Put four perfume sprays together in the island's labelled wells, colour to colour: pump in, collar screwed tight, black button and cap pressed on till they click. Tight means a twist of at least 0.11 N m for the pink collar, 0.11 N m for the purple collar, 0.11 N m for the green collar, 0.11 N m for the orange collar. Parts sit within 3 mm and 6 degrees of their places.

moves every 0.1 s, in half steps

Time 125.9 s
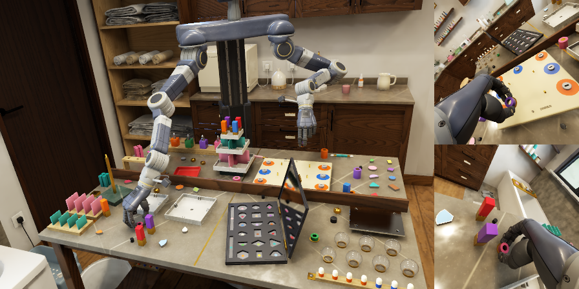C524 R411683503497600497423496436019t515526625i524559626m506561626r490540565l479539559e430602595 L576654587499600496517504598017t516471625i524437626m506440625r490457556l478459551e634603674

R501452502t501516496r500500497
R505428504500498500500t501513497i499494498m500492497r500500497l501500497
R510414503500494500500i499493498
R526416504500488500500t502514496m500491496r500500497e463468512
R543424505500482500500t502516495i499492497m500490495r500500497l500500498e467470511 L501500502
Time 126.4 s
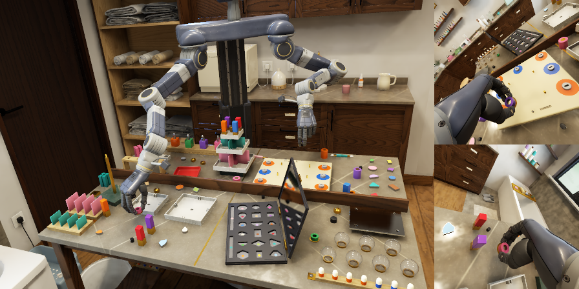C524 R414665503497600497426495433018t515528624i524559626m506561626r490540560l480539554e420596599 L576654587499600496517504598017t516471624i524437626m506439624r490457556l478459551e634603674

R557432505500474500500t502518495i499491497m500489495e474476511
R566438503500468500500r500501498l500501498
R570442505500466500500m499489495 Lt500488497i498509497m500503499
R572444505501466498500r499501499l500501499
R572444505501466498500t502513497i498494498m499491496r499501499l500501499e493478496
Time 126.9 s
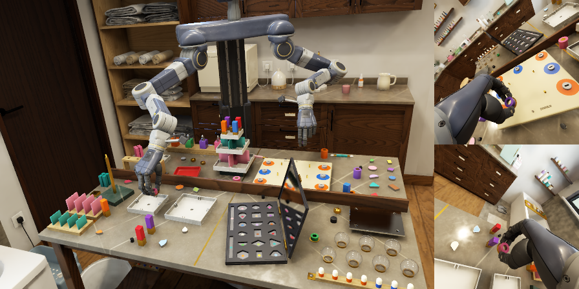C524 R430650504497600496445495416017t515528624i524559625m507561626r491541558l479540552e414591601 L576654587499600496517504598017t516471624i523437626m506439624r490457556l478459551e634603674

R574444504500464500500e494472494
R574444504500464500500r500501499l500501499
R570446505500466500500r500501499
R559454506500472500500i499494498
R545464503501480498500
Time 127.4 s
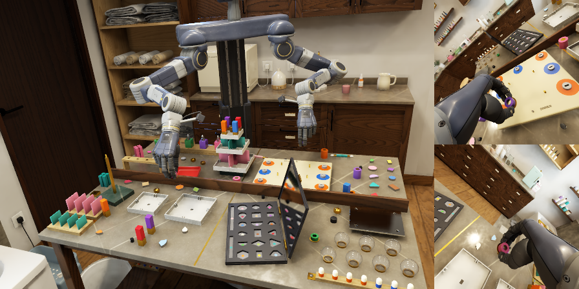C524 R450634505498600495477495403018t515527624i524559625m506561626r490542556l478541551e413585600 L576654587499600496517504598018t515471624i523438625m506439624r490457556l478459551e634603674

R524480503501488498500
R508492502
hold
hold
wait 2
R498500501
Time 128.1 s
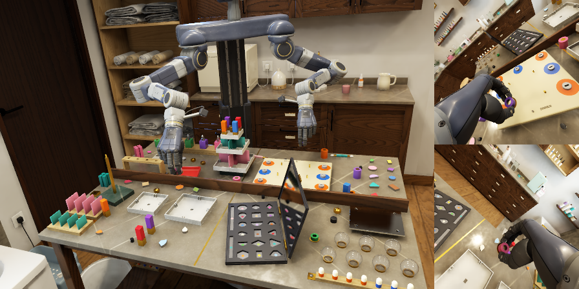C524 R454631505499600496482495402018t515527624i524559625m506561626r490542556l478541551e414584599 L576654587499600496517504598018t515471624i523438625m506439624r490457556l478459551e634603674

hold
hold
hold
B498500497
B492501489
B483503477
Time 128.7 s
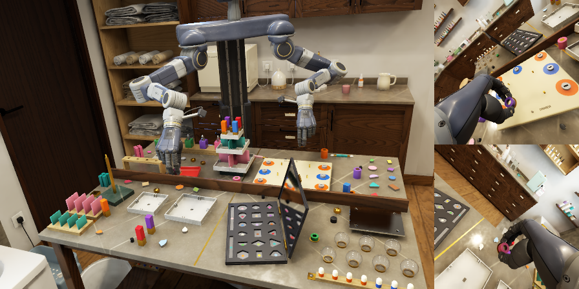C524 R451632506499600496481496402018t515527624i524559625m506561626r490542556l478541551e413584602 L575654587499600497518504598018t515471624i523438625m506439624r490457556l478459551e634603674

B474506464
B467507453
B460509444
B455510436
B451512430
